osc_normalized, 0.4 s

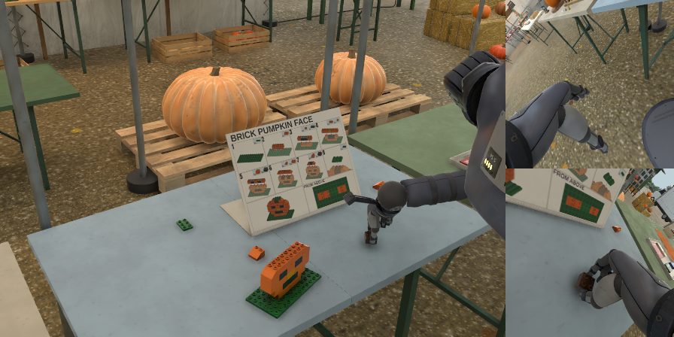R 161 -419 827, 0 0 -100, -21 -98 0, 14, tips 15 26 124, 16 65 126, 6 44 71, -10 40 63, -21 40 56. L 186 249 865, -6 -2 -100, -100 -6 6, 96, tips 15 12 123, 21 -106 124, 4 -106 125, -13 -107 122, -28 -104 102. Base. Camera 638 711 1676, -10 -87 -48, -99 11 2

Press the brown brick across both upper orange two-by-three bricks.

[0.380, 0.222, 0.311, 0.000, -0.002, 0.360, 1.00, -0.001, 0.014, -0.003, 0.000, -0.012, -0.003, 0.000, 0.001, -0.018, 0.000, -0.001, -0.018, -0.001, 0.008, -0.014, 0.000, 0.000, 0.000, 0.000, 0.000, 0.000, -1.00, 0.000, 0.000, 0.000, 0.000, 0.000, 0.000, 0.000, 0.000, 0.000, 0.000, 0.000, 0.000, 0.000, 0.000, 0.000, 0.000, 0.000, 0.000]
